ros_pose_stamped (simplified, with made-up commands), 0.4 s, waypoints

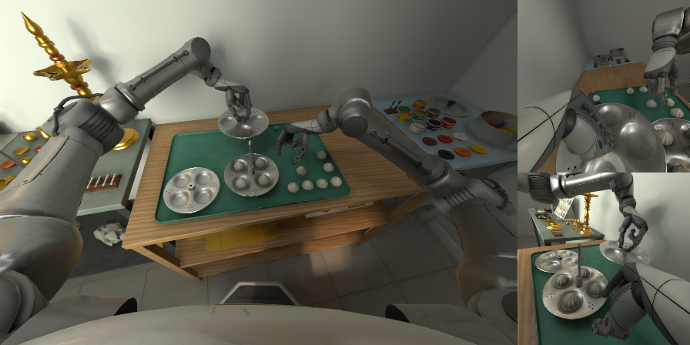R 542 -84 122, -30 27 -91, 67 74 1, 27, tips 14 21 134, 17 80 135, 6 47 80, -11 43 71. L 706 73 163, -35 -20 -92, -50 86 0, 8, tips 16 -33 134, 17 -68 135, 7 -49 68, -11 -47 60. Camera 133 1 535, 63 1 -78, 2 -100 0
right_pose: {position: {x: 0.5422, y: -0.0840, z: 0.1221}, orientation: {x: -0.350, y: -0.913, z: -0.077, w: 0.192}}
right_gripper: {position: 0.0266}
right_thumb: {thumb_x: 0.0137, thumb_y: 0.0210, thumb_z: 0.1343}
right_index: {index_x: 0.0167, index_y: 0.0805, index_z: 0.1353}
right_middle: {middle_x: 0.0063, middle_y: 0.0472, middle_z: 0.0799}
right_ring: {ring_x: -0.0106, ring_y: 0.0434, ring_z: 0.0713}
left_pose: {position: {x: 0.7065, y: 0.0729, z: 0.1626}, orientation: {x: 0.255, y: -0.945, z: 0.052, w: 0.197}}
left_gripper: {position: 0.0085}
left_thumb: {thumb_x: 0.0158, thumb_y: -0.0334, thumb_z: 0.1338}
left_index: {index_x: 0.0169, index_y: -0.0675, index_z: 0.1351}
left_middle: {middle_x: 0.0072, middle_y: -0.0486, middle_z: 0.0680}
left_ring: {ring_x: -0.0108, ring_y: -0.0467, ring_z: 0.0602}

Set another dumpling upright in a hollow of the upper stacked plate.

right_pose: {position: {x: 0.5346, y: -0.2053, z: 0.0964}, orientation: {x: -0.350, y: -0.914, z: -0.074, w: 0.194}}
right_thumb: {thumb_x: 0.0138, thumb_y: 0.0207, thumb_z: 0.1336}
right_index: {index_x: 0.0166, index_y: 0.0805, index_z: 0.1352}
right_middle: {middle_x: 0.0062, middle_y: 0.0472, middle_z: 0.0800}
right_ring: {ring_x: -0.0106, ring_y: 0.0433, ring_z: 0.0708}
left_pose: {position: {x: 0.6140, y: 0.0587, z: 0.2505}, orientation: {x: 0.269, y: -0.941, z: 0.057, w: 0.198}}
left_gripper: {position: 0.0000}
left_thumb: {thumb_x: 0.0168, thumb_y: -0.0463, thumb_z: 0.1297}
left_index: {index_x: 0.0189, index_y: -0.0544, index_z: 0.1310}
left_middle: {middle_x: 0.0072, middle_y: -0.0487, middle_z: 0.0680}
left_ring: {ring_x: -0.0108, ring_y: -0.0468, ring_z: 0.0602}
